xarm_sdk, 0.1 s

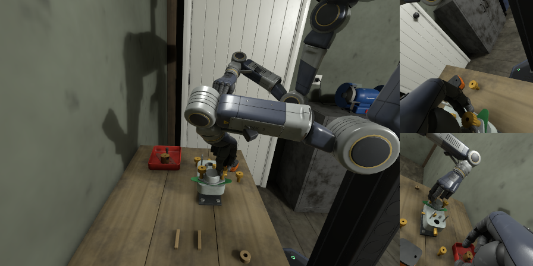R 396 -256 227, 16 26 -95, 48 82 31, 10, tips 15 29 125, 15 65 125, 6 43 74, -10 40 66, -21 39 59. L 428 39 113, 1 -1 -100, 59 80 0, 18, tips 15 -31 124, 23 -64 125, 6 -64 124, -10 -43 56, -22 -42 51. Base. Camera 534 518 430, -6 -92 -39, -100 4 6
right.set_servo_cartesian([396.1, -256.2, 227.4, 162.1, 0.1, 149.8])
right.set_gripper_position(93)
right.move_thumb(15.1, 28.9, 124.6)
right.move_index(15.0, 65.3, 125.0)
right.move_middle(6.3, 43.4, 73.8)
right.move_ring(-9.7, 40.4, 66.2)
right.move_little(-21.1, 38.9, 59.4)
left.set_servo_cartesian([427.7, 38.6, 112.9, -179.9, 0.5, 143.5])
left.set_gripper_position(157)
left.move_thumb(15.4, -30.9, 124.3)
left.move_index(23.3, -63.6, 124.9)
left.move_middle(5.8, -63.7, 124.4)
left.move_ring(-10.2, -42.5, 56.0)
left.move_little(-22.2, -41.5, 50.8)
base.move(0.0, 0.0, 0.0)

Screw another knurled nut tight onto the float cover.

right.set_servo_cartesian([396.2, -256.6, 227.3, 162.1, 0.1, 149.8])
right.set_gripper_position(90)
right.move_thumb(15.2, 27.9, 124.6)
right.move_index(14.8, 64.9, 124.9)
right.move_middle(6.2, 43.5, 74.0)
right.move_ring(-9.7, 40.4, 66.3)
right.move_little(-21.0, 38.2, 58.6)
left.set_servo_cartesian([427.9, 37.6, 113.2, -180.2, 0.1, 116.0])
left.set_gripper_position(26)
left.move_thumb(13.8, -46.3, 119.7)
left.move_index(22.3, -57.1, 123.1)
left.move_middle(5.8, -57.5, 121.9)
left.move_ring(-10.7, -42.0, 56.6)
left.move_little(-21.6, -41.7, 51.4)
base.move(0.0, -0.2, 0.0)
